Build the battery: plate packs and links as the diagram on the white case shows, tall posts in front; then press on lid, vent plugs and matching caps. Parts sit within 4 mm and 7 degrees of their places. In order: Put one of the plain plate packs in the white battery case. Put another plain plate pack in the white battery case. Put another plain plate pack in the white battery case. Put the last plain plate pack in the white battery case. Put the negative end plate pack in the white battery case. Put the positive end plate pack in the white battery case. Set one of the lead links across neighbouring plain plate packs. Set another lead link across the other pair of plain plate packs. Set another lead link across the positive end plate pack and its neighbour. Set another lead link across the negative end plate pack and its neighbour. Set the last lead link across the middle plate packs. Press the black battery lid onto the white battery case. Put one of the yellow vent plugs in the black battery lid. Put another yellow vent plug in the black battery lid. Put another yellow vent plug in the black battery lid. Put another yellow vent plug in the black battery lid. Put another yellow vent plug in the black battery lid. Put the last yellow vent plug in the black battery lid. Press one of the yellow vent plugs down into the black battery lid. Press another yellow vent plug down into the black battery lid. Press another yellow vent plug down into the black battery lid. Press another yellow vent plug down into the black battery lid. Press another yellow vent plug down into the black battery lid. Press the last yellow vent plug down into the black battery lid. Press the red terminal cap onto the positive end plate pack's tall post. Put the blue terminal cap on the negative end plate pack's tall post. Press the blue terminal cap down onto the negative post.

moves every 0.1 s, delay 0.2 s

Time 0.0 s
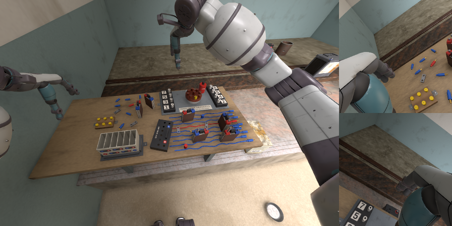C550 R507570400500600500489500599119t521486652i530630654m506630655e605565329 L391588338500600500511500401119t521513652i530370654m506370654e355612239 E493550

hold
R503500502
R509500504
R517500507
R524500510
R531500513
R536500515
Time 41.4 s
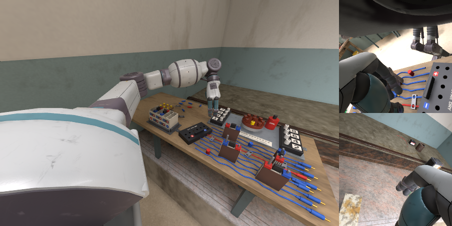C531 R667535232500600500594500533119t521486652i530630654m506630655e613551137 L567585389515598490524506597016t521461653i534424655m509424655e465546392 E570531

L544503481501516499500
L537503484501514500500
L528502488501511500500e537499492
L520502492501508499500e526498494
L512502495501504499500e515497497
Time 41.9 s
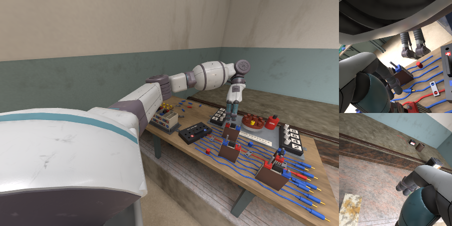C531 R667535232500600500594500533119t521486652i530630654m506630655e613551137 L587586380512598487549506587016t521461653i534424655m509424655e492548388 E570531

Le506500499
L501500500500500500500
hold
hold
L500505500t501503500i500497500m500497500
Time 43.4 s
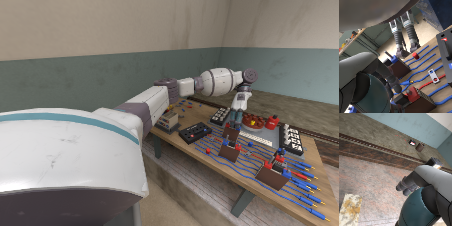C531 R667535232500600500594500533119t521486652i530630654m506630655e613551137 L591596379512598487552505585024t522464653i534420655m509420655e495552387 E570531

hold
hold
L500500501
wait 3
Lt500495500i500504500m500504500
Lt500494500i500505500m500505500
Lt500494500i500505500m500506500
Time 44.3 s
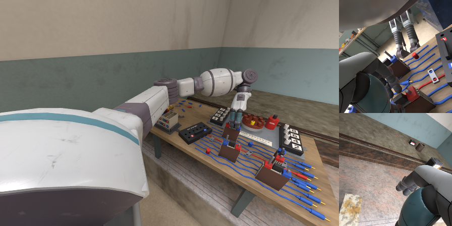C531 R667535232500600500594500533119t521486652i530630654m506630655e613551138 L591596380512598487552505585023t522464653i534420655m509421655e495552387 E570531

Lt500495500i500505500m500506500
Lt500495500i500505500m500506500
Lt500495500i500506500m500501500
Lt499500500i500506500m500500499
Lt500498499i500501499m500503498
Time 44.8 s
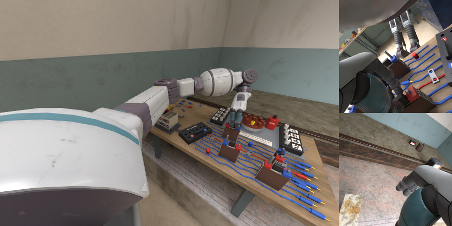C531 R667535232500600500594500533119t521486652i530630654m506630655e613551138 L590596380512598487552505585008t522456654i534428655m509427656e495552387 E570531

Lt501488496i499505498m499508497
Lt502477492i498509496m499512496
Lt503470488i497513495m499516493
hold
L500500500i497513495
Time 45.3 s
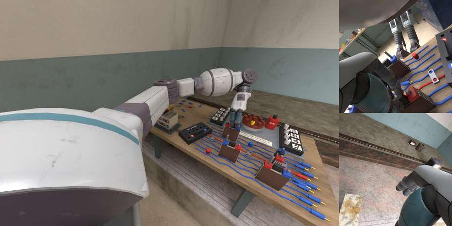C531 R667535232500600500594500533119t521486652i530630654m506630655e613551138 L590596380512598486552505585003t521453653i534430655m509431654e495552387 E570531

L500497500i497514495m498511495
L500493501t503476491i498513495m498510496
L500489501t503480493i498511496m499508497e501493500
L500489500t503477491i498512495m499509495
L499492499t504475490i497514495m499511495
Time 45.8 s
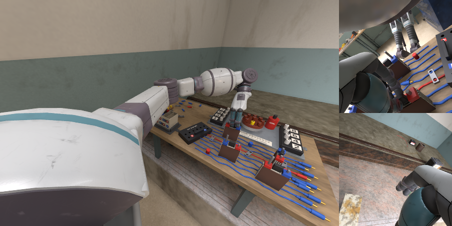C531 R667535232500600500594500533119t521486652i530630654m506630655e613551137 L591594380512598487552505585003t521454653i534430655m509431654e495551387 E570531

L499495499t504473489i497514494m499511494
hold
hold
hold
L499493500
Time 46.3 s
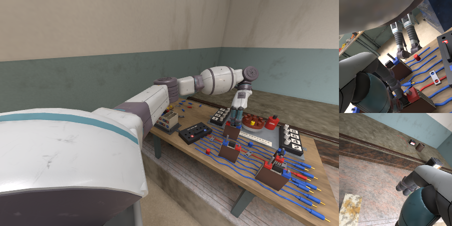C531 R667535232500600500594500533119t521486652i530630654m506630655e613551137 L591593380512598487552505585002t522454653i534430654m510432654e495550387 E570531

L498486500
L495477501500499500500
L491471502500496500500
L482466506500492500500
L474463508500488500500e470487508
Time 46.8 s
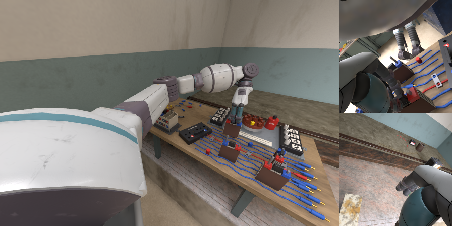C531 R667535232500600500594500533119t521486652i530630654m506630655e613551137 L589586380512598487550505586002t522454653i534430654m510432654e493548388 E570531

L465464511500485501500e457487508
L460468513500482501500e449490507
L458474514499481500500e446491506
L457479514499481500500
L458482514499481500500
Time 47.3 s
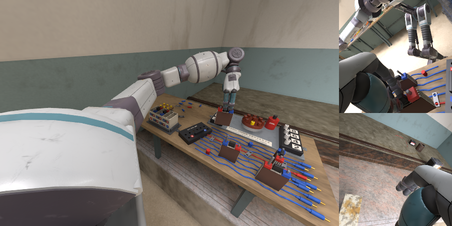C531 R667534232500600500594500533119t521486652i530630654m506630655e613551137 L570569387515598492522505597002t522454653i534430654m510432654e471542391 E570531

L459483514499481500500
L458487513499481501500
L458488513499481501500
L458490513499481500500
L458491513499481500500
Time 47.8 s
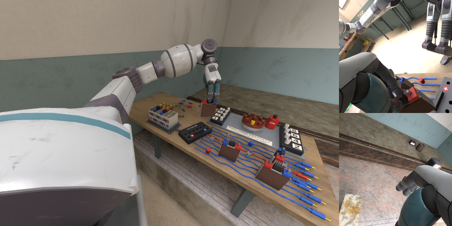C531 R667534232500600500594500533119t521486652i530630654m506630655e613551137 L548562394517599497487506599002t522454653i534430654m510432654e444541390 E570531

L458492513499481500500
L458492513500481500500
L458494514500481500500
L459495514499481500500
L459496513499481500500
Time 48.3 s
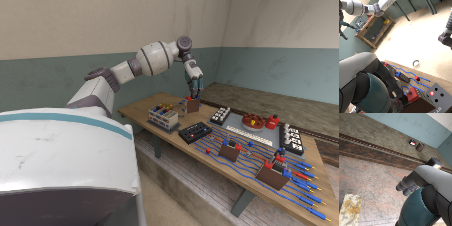C531 R667534232500600500594500533119t521486652i530630654m506630655e613551137 L529559401517598502458506590002t522454653i534430654m510432654e417540382 E570531

L459497513499481500500
L458498513500481500500
L459499513500482500500
L464501511500484500500e467500477
L471502509499486500500e473502480
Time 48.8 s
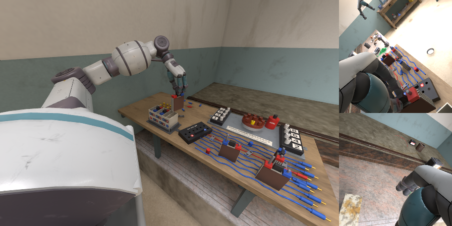C531 R667534232500600500594500533119t521486652i530630654m506630655e613551138 L506560409516598507428507569002t522454653i534430654m510432654e394538370 E570531

L480504506499490500500e482502486
L486505504500494500500
hold
L498499501500499500500
hold
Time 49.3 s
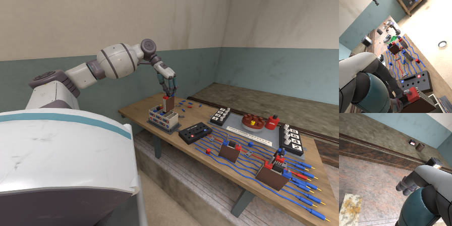C531 R667535232500600500594500533119t521486652i530630654m506630655e613551137 L498563412516598508420508559002t522454653i534430654m510432654e385539363 E570531

hold
L498502500t505473489i497514494
L497506500
L497510500
L498513500500499500500
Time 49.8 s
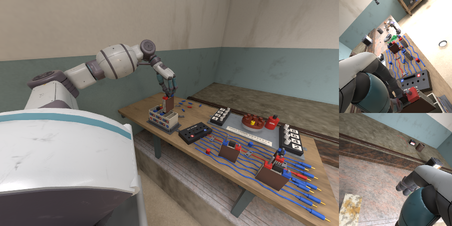C531 R667535232500600500594500533119t521486652i530630654m506630655e613551137 L498565412515598508419508559002t522454653i534430654m510432654e385539363 E570531

L499514500
L500513499
L500511499
L500508499500500501500
L500504499
